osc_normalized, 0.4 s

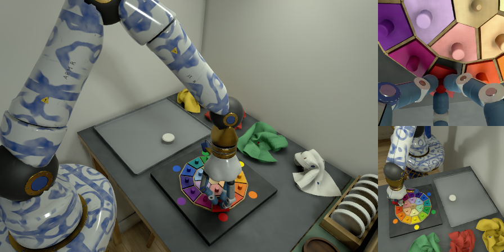R 352 -282 45, -14 -16 -98, 48 -87 8, 9, tips 0 -12 147, 11 6 147, -11 6 147. Base. Camera -47 -406 611, 67 40 -62, 55 -83 6

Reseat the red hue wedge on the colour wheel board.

[-0.001, 0.000, 0.163, 0.084, -0.071, 0.040, 1.00, 0.000, 0.032, -0.016, -0.037, -0.021, -0.023, 0.040, -0.023, -0.023, 0.000, 0.000, 0.000]
